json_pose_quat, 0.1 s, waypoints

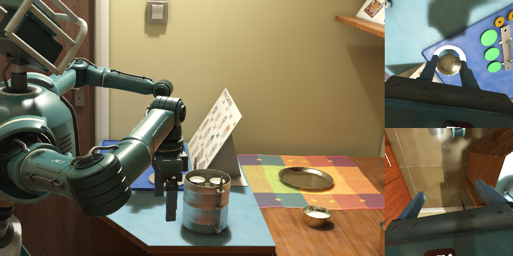R 333 -259 275, 1 1 -100, 0 100 1, 110. L 466 407 152, 0 1 -100, -65 76 0, 47. Base. Camera 91 -1306 797, 26 92 -31, 97 -26 5
{"right": {"position": [0.333, -0.259, 0.275], "rotation": [0.003, 0.000, 1.000, 0.003], "gripper": 0.110}, "left": {"position": [0.466, 0.407, 0.152], "rotation": [0.001, -0.345, 0.939, 0.003], "gripper": 0.047}, "base": [0.000, 0.000, 0.000]}

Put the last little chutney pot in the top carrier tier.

{"right": {"position": [0.332, -0.259, 0.275], "rotation": [0.000, 0.000, 1.000, 0.000]}, "left": {"position": [0.472, 0.380, 0.166], "rotation": [0.001, -0.336, 0.942, 0.002], "gripper": 0.037}}
